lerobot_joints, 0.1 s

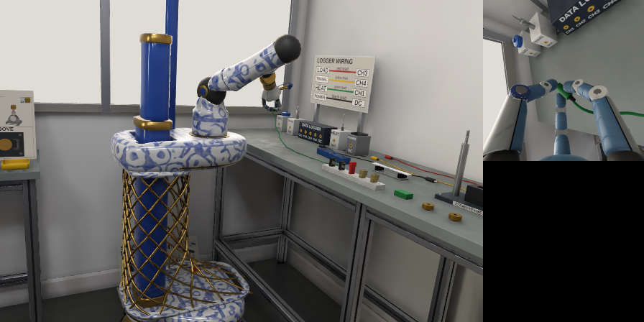R joints 62 61 101 141 78 -44 61, 459 178 1004, 53 45 -71, -56 -44 -70, 14, tips 0 -20 147, 10 3 144, -15 3 147. Torso joints 525. Base. Camera -533 -1438 1190, 45 86 -23, 89 -44 7
{"j1.pos": 61.7, "j2.pos": 60.9, "j3.pos": 101.2, "j4.pos": 141.0, "j5.pos": 78.2, "j6.pos": -43.7, "j7.pos": 60.9, "grip.pos": 10, "thumb_x.pos": 0.0, "thumb_y.pos": -19.5, "thumb_z.pos": 146.7, "index_x.pos": 9.8, "index_y.pos": 2.6, "index_z.pos": 144.5, "middle_x.pos": -15.2, "middle_y.pos": 3.0, "middle_z.pos": 146.7, "t1.pos": 525.1, "forward.pos": 0.0, "left.pos": 0.0, "turn_left.pos": 0.0}

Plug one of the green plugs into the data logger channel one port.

{"j1.pos": 50.9, "j2.pos": 57.2, "j3.pos": 99.4, "j4.pos": 138.7, "j5.pos": 74.0, "j6.pos": -50.9, "j7.pos": 76.3, "grip.pos": 0, "thumb_x.pos": 0.0, "thumb_y.pos": -19.5, "thumb_z.pos": 146.7, "index_x.pos": -2.0, "index_y.pos": 0.3, "index_z.pos": 138.6, "middle_x.pos": -3.0, "middle_y.pos": 3.3, "middle_z.pos": 142.1, "t1.pos": 524.6, "forward.pos": -0.1, "left.pos": -0.1, "turn_left.pos": 0.0}
